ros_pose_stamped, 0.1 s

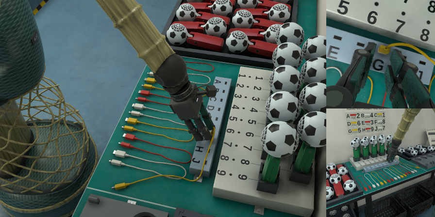R 818 -379 65, 40 -8 -91, -19 -98 0, 27. Camera 798 -1071 889, -9 68 -73, 100 8 -5
pose: {position: {x: 0.8179, y: -0.3789, z: 0.0652}, orientation: {x: 0.974, y: -0.092, z: 0.206, w: 0.020}}
gripper: {position: 0.0269}

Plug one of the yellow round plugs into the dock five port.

pose: {position: {x: 0.8093, y: -0.3782, z: 0.0827}, orientation: {x: 0.974, y: -0.092, z: 0.207, w: 0.020}}
gripper: {position: 0.0320}
